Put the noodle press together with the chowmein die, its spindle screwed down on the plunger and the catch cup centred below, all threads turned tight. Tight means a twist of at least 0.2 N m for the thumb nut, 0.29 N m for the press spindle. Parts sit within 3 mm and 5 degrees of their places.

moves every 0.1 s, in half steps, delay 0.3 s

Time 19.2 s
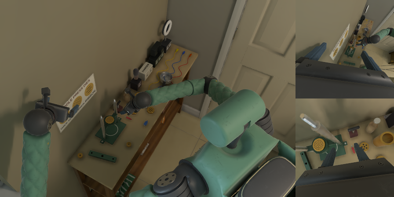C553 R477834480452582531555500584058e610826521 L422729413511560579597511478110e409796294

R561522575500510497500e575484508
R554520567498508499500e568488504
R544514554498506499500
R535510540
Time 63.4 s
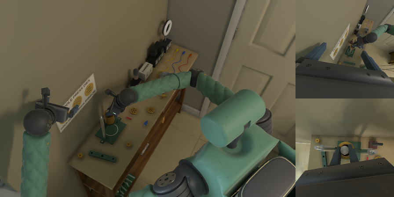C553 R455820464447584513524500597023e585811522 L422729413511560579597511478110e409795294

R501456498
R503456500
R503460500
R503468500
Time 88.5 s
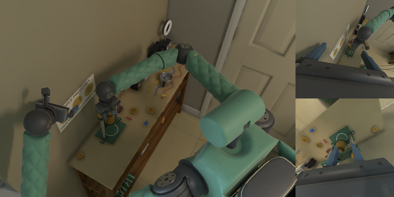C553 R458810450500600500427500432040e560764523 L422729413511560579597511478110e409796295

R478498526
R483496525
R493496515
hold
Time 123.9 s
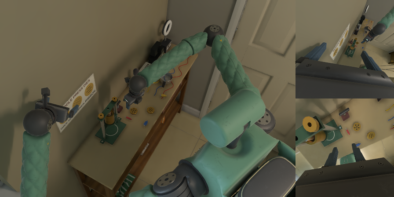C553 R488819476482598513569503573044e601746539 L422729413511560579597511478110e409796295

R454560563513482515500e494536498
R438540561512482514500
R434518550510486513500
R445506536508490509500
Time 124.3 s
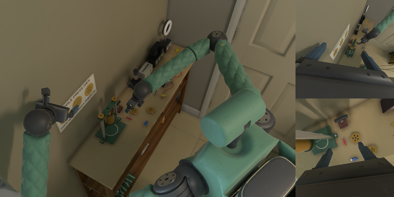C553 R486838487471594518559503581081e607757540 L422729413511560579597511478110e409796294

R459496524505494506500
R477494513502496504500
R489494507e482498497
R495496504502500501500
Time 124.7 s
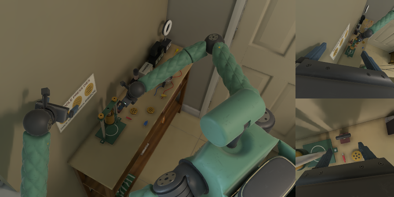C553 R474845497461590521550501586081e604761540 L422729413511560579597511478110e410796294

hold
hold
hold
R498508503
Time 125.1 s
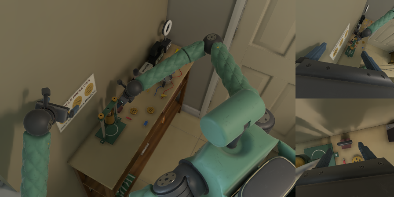C553 R469845500459589522548500588081e602760539 L422729413511560579597511478110e409796295

R492520507
R487532510
R484538511
R487532507
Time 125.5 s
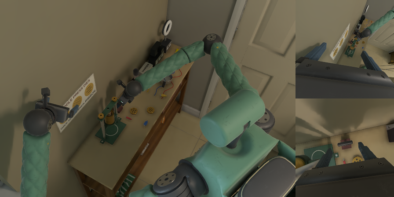C553 R469845500459588522548500588081e601761539 L422729413511560579597511478110e409796295

R492518504
R499506502
R502502501
hold
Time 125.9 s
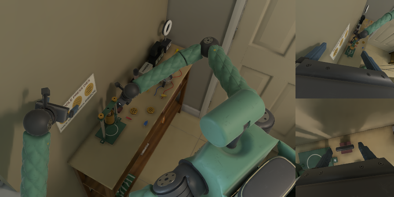C553 R465853502459589522548500588081e598766538 L422729413511560579597511478110e409796295

hold
R503496500502502501462
hold
hold
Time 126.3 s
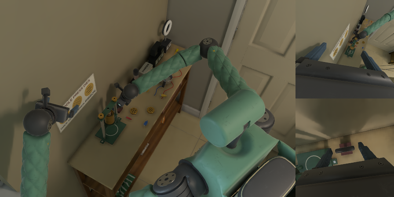C553 R464854503459588522548500588081e598767538 L422729413511560579597511478110e409796295

hold
hold
hold
R503486500e491494498
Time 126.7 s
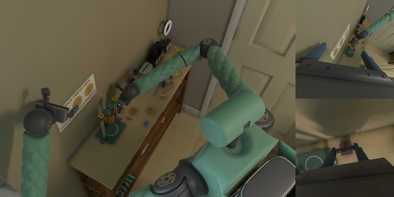C553 R464854503459588523549500587055e598767538 L422729413511560579597511478110e409796295

R503472500e493484499
R503456500e499478502
R505450496e499476502
R519460489
R537476481
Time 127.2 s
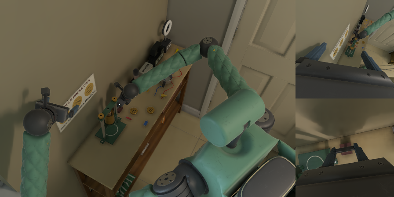C553 R464853503459588523549500587055e598765538 L422729413511560579597511478110e409796294

R557486468
R570488458e535498507
R566476447e526492505
R554458440e513488503
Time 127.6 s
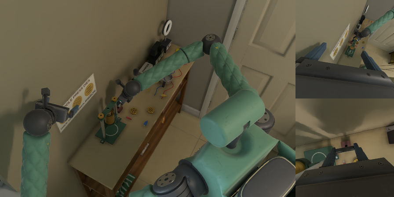C553 R468844501459588523549500587055e601760539 L422729413511560579597511478110e409796295

R536440434e494474501
R519424433e475464496
R504416432e465460493 Le500502503
R497414435e461458492
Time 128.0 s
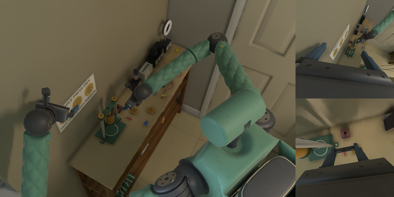C553 R480841492458588523549500587055e608759541 L422729413511560579597511478110e410796294

R493412437e453456489
R491408440e454450487
R487408445e451450485
R485414441e448456482
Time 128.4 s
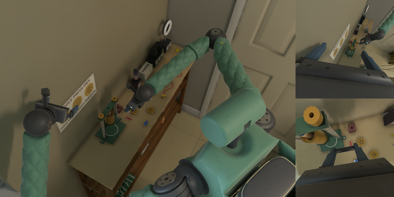C553 R483823476459588523549500587055e603750540 L422730413511560579597511478110e409796294

R475410448e446448478
R467418457e447454477
R455430473e450468479
R446450494e458480483
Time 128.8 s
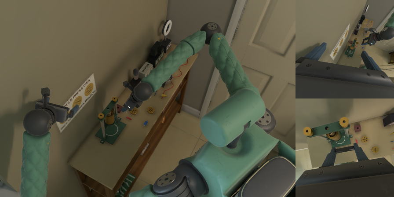C553 R480806465459588523549500587055e593738536 L422729413511560579597511478110e409795294

R438470518
R434488533
R443506534
R459516524
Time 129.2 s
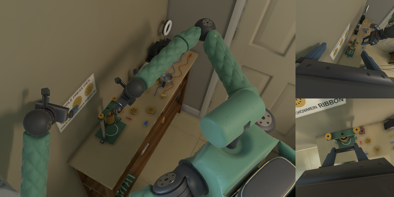C553 R472791457459588523549500587055e583729532 L422729413511560579597511478110e409795294

R477518513
R495514504
R502508501
R504504501
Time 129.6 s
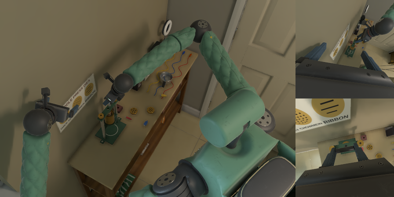C553 R458790463459588523549500587055e578731530 L422729413511560579597511478110e409795294

hold
hold
hold
R501498498
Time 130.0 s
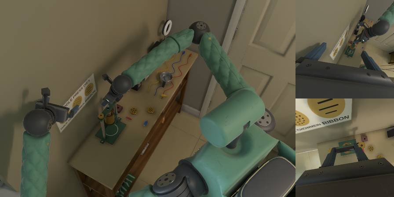C553 R456794465459588523549500587055e577733530 L422729413511560579597511478110e409795294

R501502498
R501506498e490506497
R501508498
R503506500
R503506500
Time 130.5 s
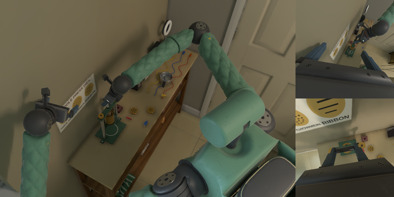C553 R456794465459588523549500587055e577734530 L422729413511560579597511478110e409795294

R503506500
R503506500
R504504498
R503496500
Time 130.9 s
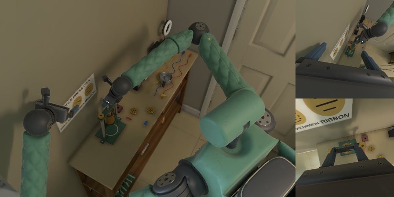C553 R456796465459588523549500587055e577734530 L422729413511560579597511478110e409795294

hold
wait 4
R506498499499518502500
R506498499499534502500
R506498499500540500500
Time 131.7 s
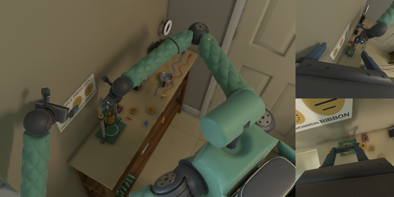C553 R456797465459588523549500587055e576735530 L422729413511560579597511478110e409795294

R506498499499540502500
R506498499499540502500
R506498499500542500500e459502481
R506498499500540500500
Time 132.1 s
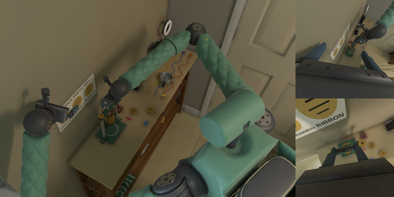C553 R456797465463588529562500579055e572734528 L422729413511560579597511479110e409795294

R506498499499540502500
R506498499499540502500
R507498501499542502500e463506479
R506498499499540502500
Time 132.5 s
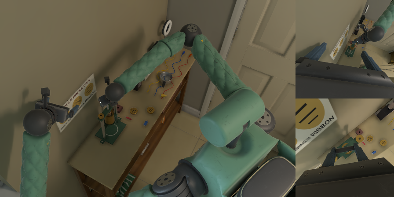C553 R456797465475588540584500554055e565733525 L422729413511560579597511478110e409795294

R506500499499538502511
R506500499499524502500
hold
hold
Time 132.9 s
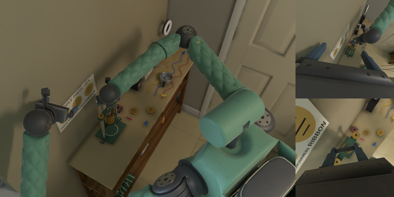C553 R456797465487588546596500527055e559733521 L422729413511560579597511478110e409795294

R504496498497500500500
R502496497487500497500
R501498498475500496500
R503500500468500496500
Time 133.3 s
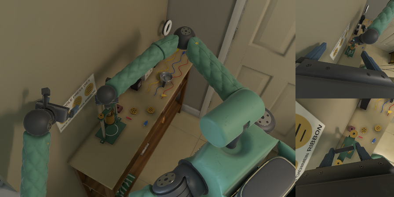C553 R457798465492588546599500517066e558734520 L422729413511560579597511478110e409795294

R506498499466500494500
R505498496468500496500
R505498494468500496500
R508498476468500496500
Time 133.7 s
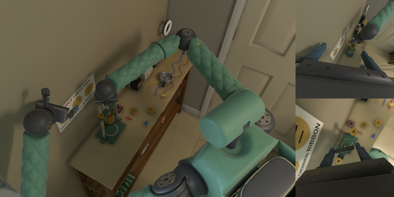C553 R456798465494595532599500516066e561739523 L422729413511560579597511478110e409795294

R517496462468500496500
R533498470480500497500
R544498489
R524496511500498500500
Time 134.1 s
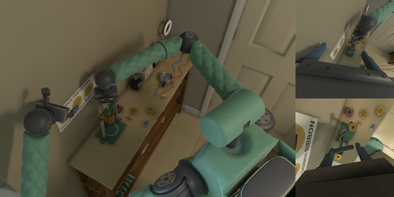C553 R457798464498599512599500516066e565747526 L422729413511560579597511478110e409795294

R492496529
R483500545
R492500552500498500500
R511500551
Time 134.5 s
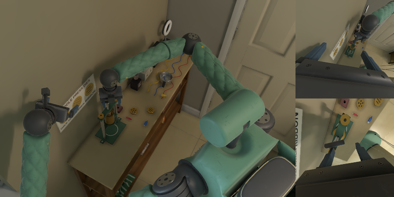C553 R463798460499600500599501517066e569750529 L422729413511560579597511478110e409795294

R525498542
R539498525
R546498505500498500500
R545498481e514502505
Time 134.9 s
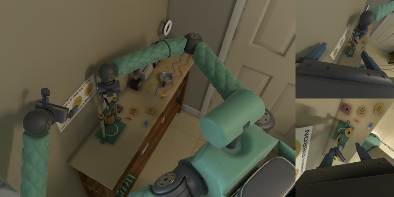C553 R461798469500600500598500518066e573751530 L421730413511560579597511478110e409795294

R537498465e500500500
R523498454500498500500e486502495
R510500447
R492500451500498500500
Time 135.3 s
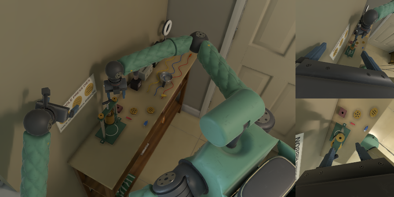C553 R469799472499600500598501519066e580751533 L422729413511560579597511478110e409795294

R478498460500496500500
R469500478
R464500495500498500500
R464498517
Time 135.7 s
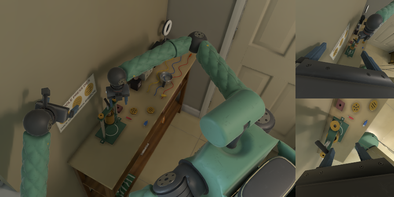C553 R471799462499600500598501520065e576751532 L422729413511560579597511478110e409795294

R469498534500498500500
R482498547
R494498554500498503500
R514498551
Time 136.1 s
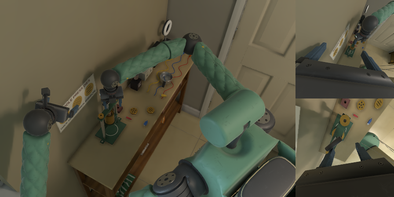C553 R463799460500600500598500522065e569751529 L422729413511560579597511478110e409795294

R528498542
R538498522500498500500
R545500504
R545500481
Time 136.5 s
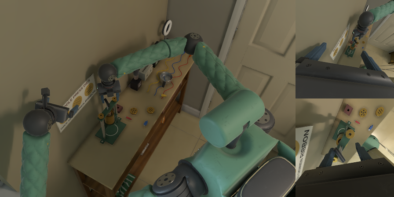C553 R461800470499600500597501523066e573751530 L422729413511560579597511478110e409795294

R537498465501498498500
R524498453
R509498449500498500500
R492500451
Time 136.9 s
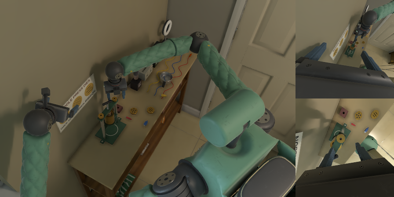C553 R469800472499600500597501524066e580752533 L422729413511560579597511478110e409795294

R479498461500496500500
R469498478
R463498492
R476498502
